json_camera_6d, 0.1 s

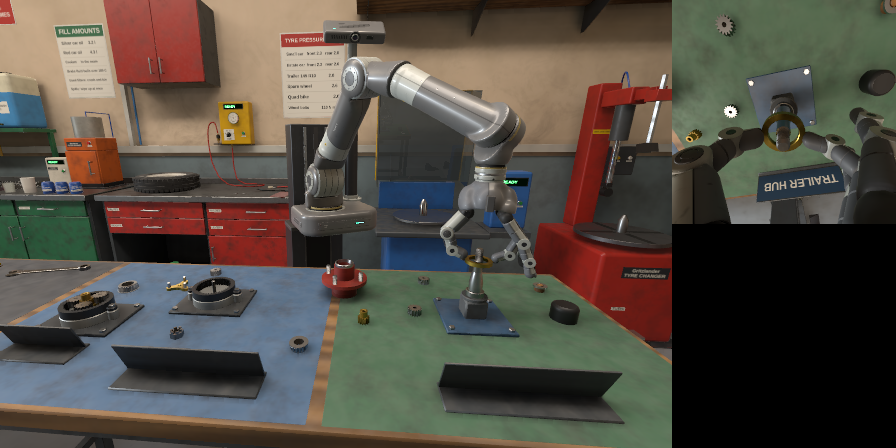R 322 78 699, 0 97 26, 95 8 -32, 47, tips 0 -37 160, 30 95 176, 0 34 161, -30 95 176. Base. Camera 1261, -1 -96 -26
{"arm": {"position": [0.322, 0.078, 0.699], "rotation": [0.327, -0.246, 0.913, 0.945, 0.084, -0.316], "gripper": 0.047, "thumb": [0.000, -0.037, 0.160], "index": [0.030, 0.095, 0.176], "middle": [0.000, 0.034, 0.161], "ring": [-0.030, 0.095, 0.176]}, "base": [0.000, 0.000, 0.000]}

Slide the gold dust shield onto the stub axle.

{"arm": {"position": [0.322, 0.111, 0.708], "rotation": [0.326, -0.244, 0.913, 0.945, 0.081, -0.316], "gripper": 0.032, "thumb": [0.000, -0.031, 0.158], "index": [0.030, 0.094, 0.176], "middle": [0.000, 0.025, 0.159], "ring": [-0.030, 0.094, 0.176]}, "base": [0.000, 0.000, 0.000]}
